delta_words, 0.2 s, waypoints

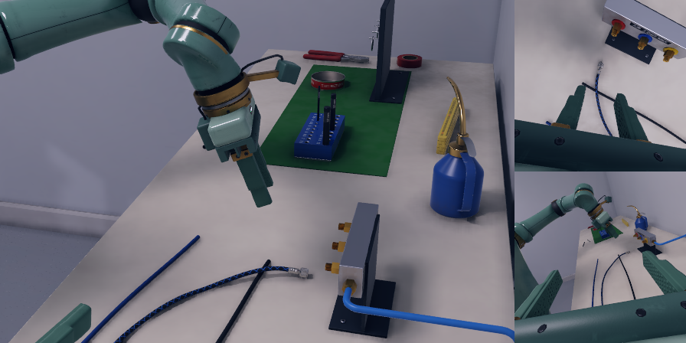R -193 329 464, 36 7 93, 92 11 -37, 110. L 3 429 849, 34 94 -1, -5 1 -100, 40. Camera 568, 0 43 90, 100 1 0

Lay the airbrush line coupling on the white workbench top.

R right 0 tipaway 0 L left 4 up 5 tipaway 0
